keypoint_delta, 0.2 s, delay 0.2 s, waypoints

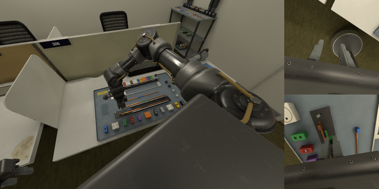R -147 615 352, -1 100 0, -34 0 94, 8. L -465 480 -31, 0 100 0, 81 0 59, 42. Base. Head -36 53. Camera 687, 0 80 60, 100 0 0

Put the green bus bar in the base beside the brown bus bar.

R505514484501501509506501494 L500501501499499498499499499 B500500500
